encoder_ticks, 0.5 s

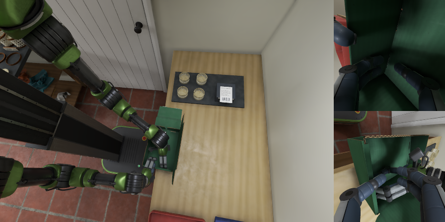R joints -4 -14 108 2 -86 -84, 399 -102 900, 13 68 -72, -6 73 68, 19, tips 0 -14 143, 12 22 147, -12 22 146. L joints -30 6 74 5 -76 -52, 453 -95 828, 12 -72 -68, -10 68 -73, 20, tips 0 18 144, 12 -19 146, -12 -21 146. Torso joints 753. Base. Camera 565 -126 1881, -13 33 -93, 99 15 -9
2006,1885,3280,2075,1073,1094,19,0,-14,143,12,22,147,-12,22,146,1709,2120,2888,2107,1186,1455,20,0,18,144,12,-19,146,-12,-21,146,753,0,0,2048

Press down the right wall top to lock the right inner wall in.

2011,1889,3248,2087,1091,1087,61,0,-56,147,12,23,146,-12,22,146,1706,2125,2871,2104,1188,1459,71,0,55,147,12,-46,149,-12,-21,146,750,0,0,2048
